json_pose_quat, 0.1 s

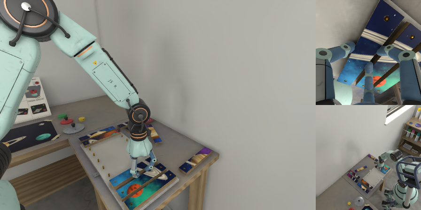R 294 -236 29, 0 1 -100, -42 -91 -1, 42, tips 0 -36 147, 19 14 144, -22 14 144. Base. Camera -109 -495 485, 85 38 -37, 41 -91 -1
{"arm": {"position": [0.294, -0.236, 0.029], "rotation": [0.006, -0.977, 0.213, 0.002], "gripper": 0.042, "thumb": [0.000, -0.036, 0.147], "index": [0.019, 0.014, 0.144], "middle": [-0.022, 0.014, 0.144]}, "base": [0.000, 0.000, 0.000]}

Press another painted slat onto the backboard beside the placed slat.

{"arm": {"position": [0.292, -0.236, 0.023], "rotation": [0.009, -0.977, 0.213, 0.003], "gripper": 0.027, "thumb": [0.000, -0.028, 0.145], "index": [0.016, 0.010, 0.143], "middle": [-0.020, 0.011, 0.144]}}
